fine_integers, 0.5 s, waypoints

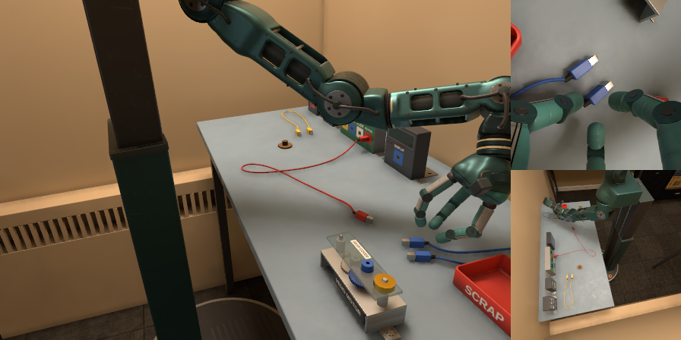R 352 -397 49, -47 25 -85, 3 96 27, 30, tips 0 -23 153, 20 12 152, -20 12 152. Base. Camera -129 -820 461, 29 85 -44, 93 -35 -6
35150,-39668,4890,465,-26303,-3662,2973,0,-2307,15268,2015,1163,15247,-2005,1158,15228,0,0,0

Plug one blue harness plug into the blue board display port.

32864,-38211,2544,449,-26322,-3563,2788,0,-2279,15276,1959,1089,15253,-1963,1091,15233,2,0,-2
